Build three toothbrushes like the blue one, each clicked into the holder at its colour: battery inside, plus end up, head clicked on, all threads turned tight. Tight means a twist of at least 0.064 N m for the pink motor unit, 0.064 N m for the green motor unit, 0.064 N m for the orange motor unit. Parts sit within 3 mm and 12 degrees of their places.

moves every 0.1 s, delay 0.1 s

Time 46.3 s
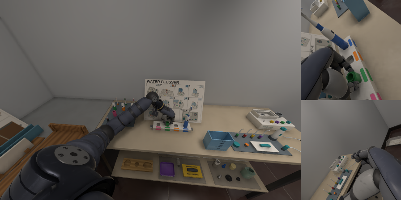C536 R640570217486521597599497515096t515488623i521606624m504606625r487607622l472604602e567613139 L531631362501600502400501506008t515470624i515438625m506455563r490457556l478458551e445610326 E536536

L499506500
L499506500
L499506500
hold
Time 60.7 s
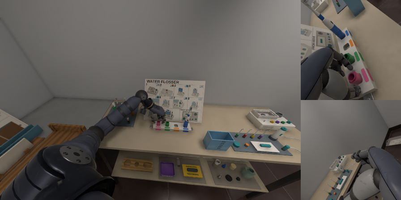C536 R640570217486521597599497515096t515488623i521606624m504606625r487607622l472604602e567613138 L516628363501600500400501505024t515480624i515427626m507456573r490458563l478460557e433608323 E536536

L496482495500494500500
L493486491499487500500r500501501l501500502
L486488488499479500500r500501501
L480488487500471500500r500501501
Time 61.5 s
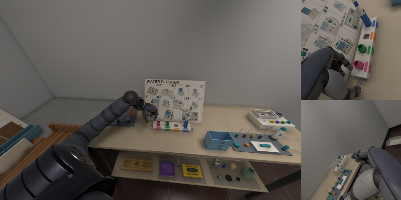C536 R640570217486521597599497515096t515488623i521606624m504606625r487607622l472604602e567613138 L502616356501600500421501439024t515481624i515427626m507457574r490460566l479461560e419607315 E536536

L473495507499456501500e503504498
L474496510499455501500
L476498511499455501500e512501508
L477499512499457501500e505487516
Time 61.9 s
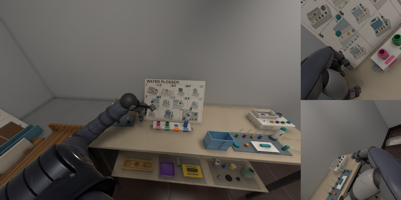C536 R640570217486521597599497515096t515488623i521606624m504606625r487607622l472604602e567613138 L490614359501600500477500403024t515481624i515427626m507457574r490460566l479461560e419609313 E536536

L480500513500461501500e501479520
L484500513500466501500e492460525
L486500512499469501500e485441529
L485501512499470500500e488438526
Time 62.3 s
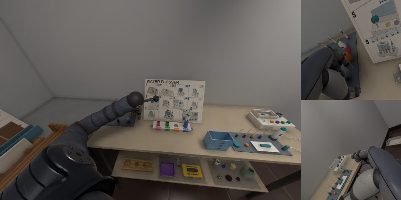C536 R640570217486521597599497515096t515488623i521606624m504606625r487607622l472604602e567613138 L482614365500600500533500406024t515481624i515427626m507457574r490460566l479461560e418599321 E536536

L486502511500472500500e496447520
L487502511500473500500e502455516
L488502513500472500500e506461514
L488503514499471500500e511467513
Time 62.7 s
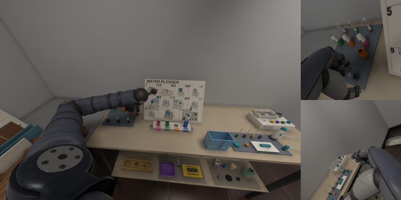C536 R640570217486521597599497515096t515488623i521606624m504606625r487607622l472604602e567613138 L476615370500600500570500428024t515481624i515427626m507457574r490460566l479461560e416575331 E536536

L488503515499470500500e514472512
L487504519500466500500e517475512
L486506524501461501500e522480513
L488507526500461501500e525490512
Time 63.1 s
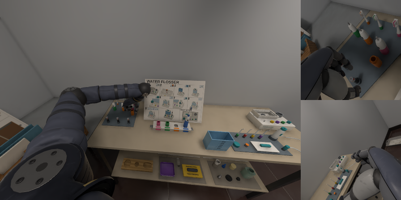C536 R640570217486521597599497515096t515488623i521606624m504606625r487607622l472604602e567613138 L470616378500600500596500471024t515481624i515427626m507457574r490460566l479461560e421562336 E536536

L491508525500465500500e525496511
L494509523500471500500e524499509
L496508521501477500500e524503509
L498509515501484500500e518503506
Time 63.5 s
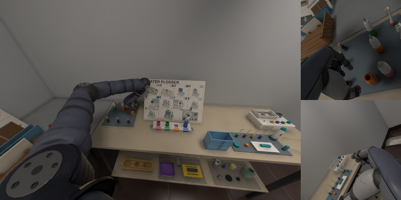C536 R640570217486521597599497515096t515488623i521606624m504606625r487607622l472604602e567613138 L467620388500600500598500521024t515481624i515427626m507457574r490460566l479461560e432559341 E536536

L499509509500491500500e513502504
L500505504500496500500
hold
L500500500
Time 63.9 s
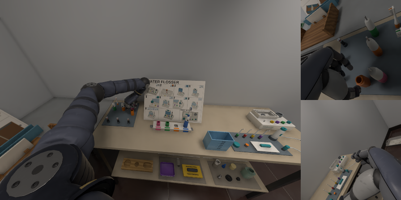C536 R640570217486521597599497515096t515488623i521606624m504606625r487607622l472604602e567613138 L466623392500600500594500533024t515481624i515427626m507457574r490460566l479461560e438560343 E536536

hold
L500500500
L500505501
L501512502
L501514502
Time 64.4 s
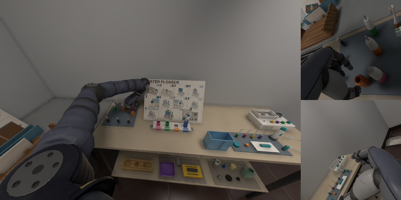C536 R640570217486521597599497515096t515488623i521606624m504606625r487607622l472604602e567613138 L466625392500600500594500533024t515481624i515427626m507457574r490460566l479461560e439561343 E536536

L500512501500499501500
L500509500
L500507499
L500504500
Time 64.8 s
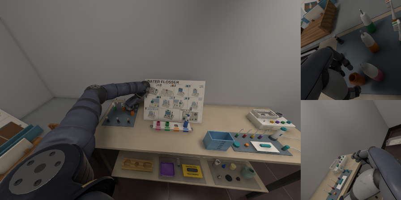C536 R640570217486521597599497515096t515488623i521606624m504606625r487607622l472604602e567613138 L467630392499600500594501534024t515481624i515427626m507457574r490460566l479461560e440563343 E536536

L500501500
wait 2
Lt500497501i499504500
Lt500495501i499505500
Li500506500
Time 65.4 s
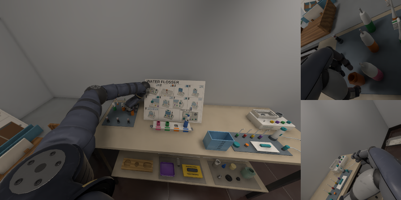C536 R640570217486521597599497515096t515488623i521606624m504606625r487607622l472604602e567613138 L467630392499600500594501534023t515480624i515427626m507457574r490460566l479461560e441564343 E536536

Lt500494500i500506500
Lt500493500i500506500
Lt500493500i500506500
Lt500494500i501507500
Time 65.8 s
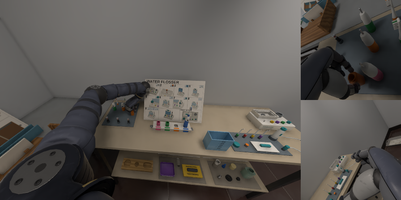C536 R640570217486521597599497515096t515488623i521606624m504606625r487607622l472604602e567613138 L467630392499600500594501534013t515473625i515435626m507457574r490460566l479461560e441564343 E536536

Lt501487496i502515496m500500499r500500499l500500499
Lt503472488i505528487m500500497r500500497l500500497
Lt505459479i508539477
L500499500m500500497r500500497
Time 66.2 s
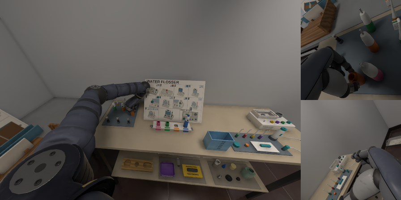C536 R640570217486521597599497515096t515488623i521606624m504606625r487607622l472604602e567613138 L467630392499600500594501534009t515471625i516438626m507457573r490460565l479461559e441564343 E536536

L500492500t507459480i506539478m500500497r500500497l501499498
L500483500m500500497l501499498
L500478499m500500497r500500497l501499498
L500477497500502500500t507459479m500500497r500500497l500500498e494485499
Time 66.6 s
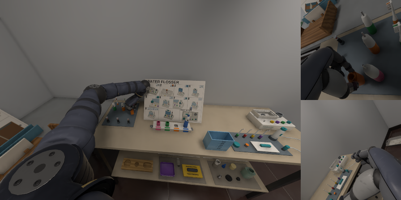C536 R640570217486521597599497515096t515488623i521606624m504606625r487607622l472604602e567613138 L466627392499600500594501534008t514470624i516438625m507457569r490460561l479460556e440562343 E536536

Re499499499 L501481487500508500500e486480496
L501487475500515500500m500500497r500499497l500500498e476479492
L504489464500524500500e471479489
L508488455500533500500e470481487
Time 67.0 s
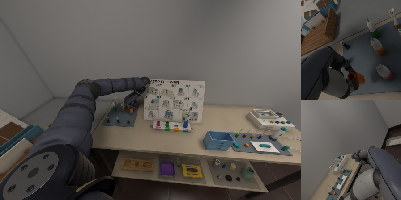C536 R640571217486521597599497515096t515488623i521606624m504606625r487607622l472604602e567613138 L467619387499600501598500522008t515470624i515438625m507457566r490459558l479460553e433555341 E536536

L514488452499539500500t506460480m500499498r499499499l500499499
L520489453499543500500
L525491457499544500500
L528493461499544500500m500499500r500499499l500499499
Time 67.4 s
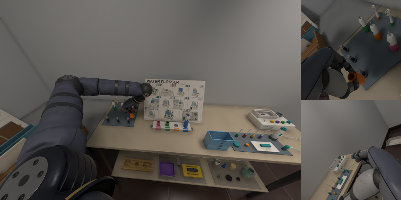C536 R640570217486521597599497515096t515488623i521606624m504606625r487607622l472604602e567612138 L473613367500600501594500465008t515470624i515438625m507456563r490458557l478459552e422549336 E536536

L531494466499544500500e497494498
L533496470499544500500e500495500
L536497473499544500500e502496501
L537499477499544499500e502500500
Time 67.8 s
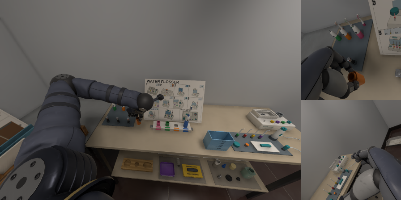C536 R640570217486521597599497515096t515488623i521606624m504606625r487607622l472604602e567613138 L486611351500600500551500414008t515470624i515438625m507455563r490457556l478458551e420548335 E536536

L538500481500544499500
L540501485500545499500
L542503490499545500500
L544505494499544499500e505499503
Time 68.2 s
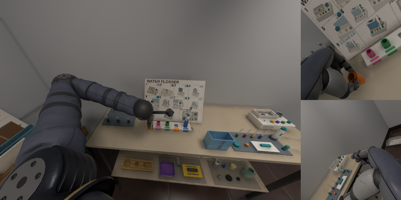C536 R640570217486521597599497515096t515488623i521606624m504606625r487607622l472604602e567612138 L503610342500600500485500401008t515470624i515438625m507455563r490457556l478458551e422548336 E536536

L546507500500544499500e508498505
L546509506500544499500e514500506
L543511512499542499500e518499507
L540511518499539499500
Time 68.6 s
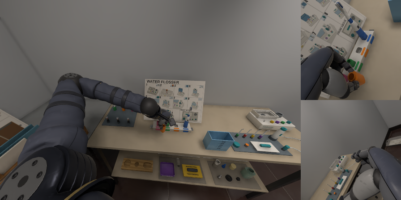C536 R640570217486521597599497515096t515488623i521606624m504606625r487607622l472604602e567612138 L523613341499600500426499433009t515470624i515438625m507455563r490457556l478458551e427547338 E536536

L535511523499534499500
L529511525499528499500
L524510527500524498500
L520510527500521498500
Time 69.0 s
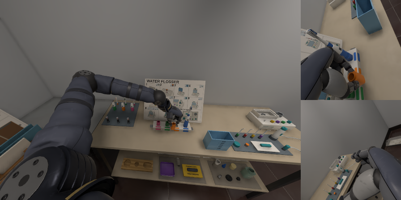C536 R640570217486521597599497515096t515488623i521606624m504606625r487607622l472604602e567612138 L538618350499600499402499480008t515470624i515438625m507455563r490457556l478458551e438547342 E536536

L515510524500518499500
L509510516501512499500
L504509508501506499500
L501505503
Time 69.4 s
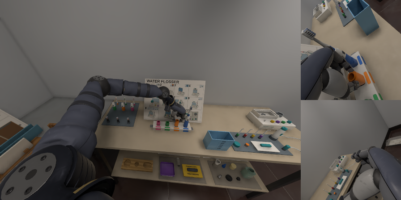C536 R640570217486522597599497515096t515488623i521606624m504606625r487607622l472604602e567612138 L545622359500600499400500506008t515470624i515438625m507455563r490457556l478458551e447554344 E536536

hold
hold
hold
L500500501500496499500
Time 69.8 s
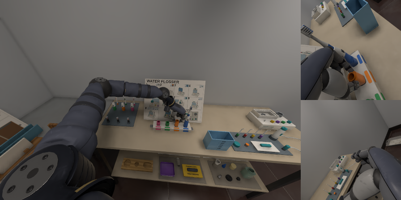C536 R640570217486521597599497515096t515488623i521606624m504606625r487607622l472604602e567612138 L546624360501600500400501508008t515470624i515438625m507455563r490457556l478458551e448555345 E536536

L500501501501493498500e496492499
L499502500501495499500
L500503500500498500500
L500505500
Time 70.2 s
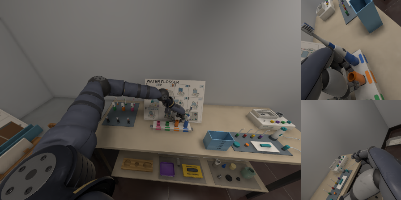C536 R640570217486521597599497515096t515488623i521606624m504606625r487607622l472604602e567612138 L546625361502600501400502501008t515470624i515438625m507455563r490457556l478458551e447553345 E536536

L500507501
hold
hold
hold
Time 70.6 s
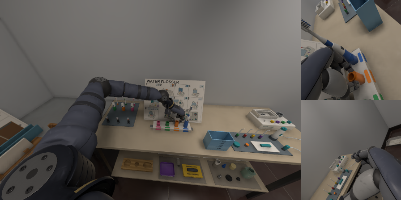C536 R640570217486521597599497515096t515488623i521606624m504606625r487607622l472604602e567612138 L546627361502600500400502500008t515470624i515438625m507455563r490457556l478458551e447555345 E536536

L500504499
L500508499
L499509500
L499509500
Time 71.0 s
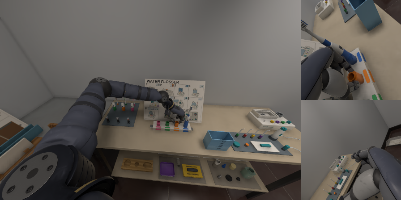C536 R640570217486521597599497515096t515488623i521606624m504606625r487607622l472604602e567612138 L546628361502600501400502500008t515470624i515438625m507455563r490457556l478458551e448556345 E536536

L499509500
L499511499
L499512500
L499513500
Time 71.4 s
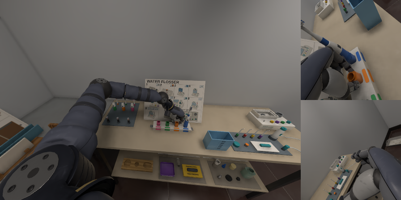C536 R640570217486521597599497515096t515488623i521606624m504606625r487607622l472604602e567612139 L546629361503600501400503500008t515470624i515438625m507455563r490457556l478458551e448556345 E536536

L499511500
L499511499
L499512500
L499513500
L499510500
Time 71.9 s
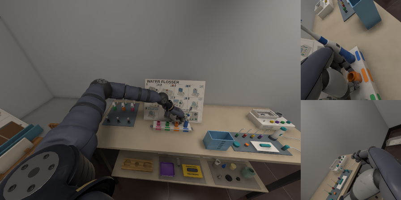C536 R640570217486521597599497515096t515488623i521606624m504606625r487607622l472604602e568613139 L546630361503600501400503500008t515470624i515438625m507455563r490457556l478458551e448557345 E536536

L499506500
hold
hold
L499506500
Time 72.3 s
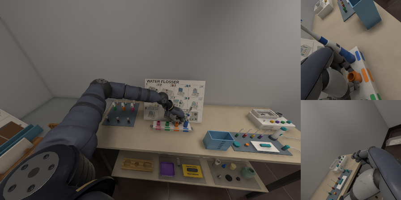C536 R640570217486521597599497515096t515488623i521606624m504606625r487607622l472604602e567612138 L546630361503600501400503500008t515470624i515438625m507455563r490457556l478458551e448557345 E536536

hold
L500506500
L500502500
L500499500
L500498501
hold
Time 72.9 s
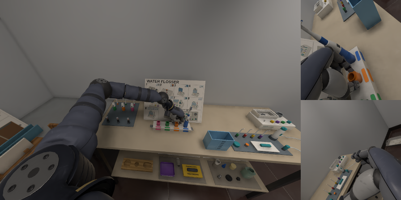C536 R640570217486521597599497515096t515488623i521606624m504606625r487607622l472604602e567612138 L546630361502600500400502501008t515470624i515438625m507455563r490457556l478458551e448556345 E536536

hold
L500499500t503468487i506531486
Lt501489497i502511497
Lt500501500i500499500
Lt500502500i500498500
Lt500503500i499497500
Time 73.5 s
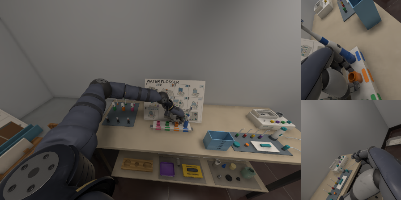C536 R640570217486521597599497515096t515488623i521606624m504606625r487607622l472604602e567612138 L546629361502600500400502501012t515472625i515436626m507455563r490457556l478458551e448557345 E536536

Lt500503499i500497499
Lt500507499i500492499m500502503r500500503l501502503
Lt500505500i500494500m499501506r500501504l501503504
Lr500502507l500501504
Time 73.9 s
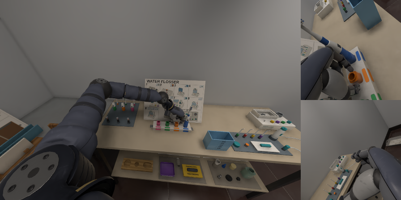C536 R640570217486521597599497515096t515488623i521606624m504606625r487607622l472604602e567612138 L546629361502600500400502500019t515477624i515430625m507456565r490458557l478459552e448556345 E536536

Lm500500506r500500504l500501502
L500498500t500499500i500501500m500500502r500500504l500500502
L500491500t500499500m500500502r500500502
L499483500m500500502r500500502l500500502e496490499
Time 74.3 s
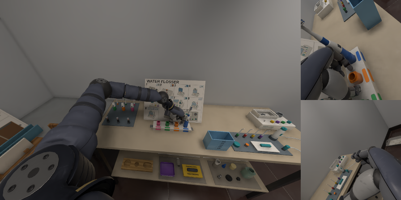C536 R640570217486521597599497515096t515488623i521606624m504606625r487607622l472604602e567612138 L546629361502600500400502500021t515478624i515428626m506456570r490459563l478460556e448556345 E536536

L494480500501500500500r500500502e491487498
L488482500502500500500m500500502l500500502
L477484501504500500500m500500502r500501501
L466484502505501500500r500501501
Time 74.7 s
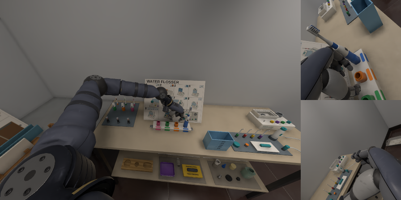C536 R640570217486521597599497515096t515488623i521606624m504606625r487607622l472604602e567613138 L542621361502600503400502501021t515478624i515428626m506457573r490459565l478460558e444552344 E536536

L457486502507501500500l501500501
L452488502509501500500
L450491501510501501500l501501501e452500478
L449494501511501501500e453503474
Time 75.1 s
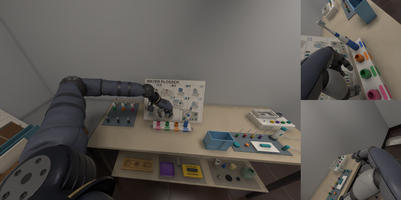C536 R640570217486521597599497515096t515488623i521606624m504606625r487607622l472604602e567613138 L523615362503599515400502502021t515478624i515428626m506457574r490460566l479460559e425551338 E536536

L449497502511502501500
L449499502511502501500
L449499502511502500500
L449501502511501500500
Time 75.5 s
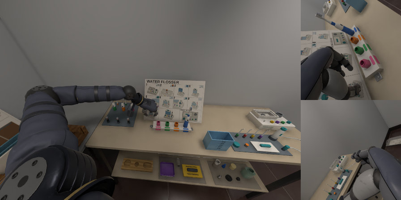C536 R640570217486521597599497515096t515488623i521606624m504606625r487607622l472604602e567613138 L500613364503595532400501505021t515478624i515428626m506457574r490460566l479461560e404554324 E536536

L449504503510501500500
L451506503509501500500
L455508503508501500500e477516459
L459510504507501500500e482515463
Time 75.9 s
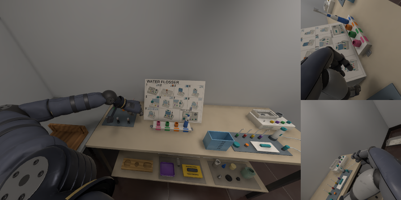C536 R640570217486521597599497515096t515488623i521606624m504606625r487607622l472604602e567613138 L478615365504589546400501506021t515478624i515428626m506457574r490460566l479461560e389561305 E536536

L467511504506501500500e488512471
L475512503504501501500
L485512503
L492512503501500500500
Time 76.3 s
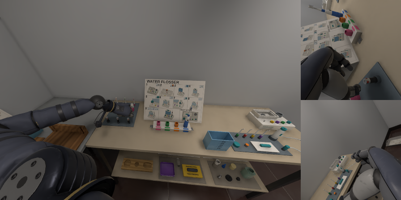C536 R640570217486521597599497515096t515488623i521606624m504606625r487607622l472604602e567613138 L464620367504585553400500508021t515478624i515428626m506457574r490460566l479461560e383567292 E536536

L497507502
hold
L500500500
hold
L500502500i500501500
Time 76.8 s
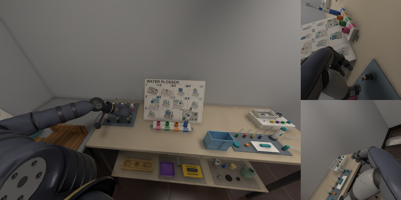C536 R640570217486521597599497515096t515488623i521606624m504606625r487607622l472604602e567613138 L463622368504584554400500508021t515478624i515428626m506457574r490460566l479461560e382567291 E536536

L501508502t500492499i501508499r500500499l500500499
L501515505t500498500i500503500r499500500l500499500
L500515505t501490498i501510498m500500499r500500499l500500499
L500511504t500502500i500498500m500500501r500500501l500500501
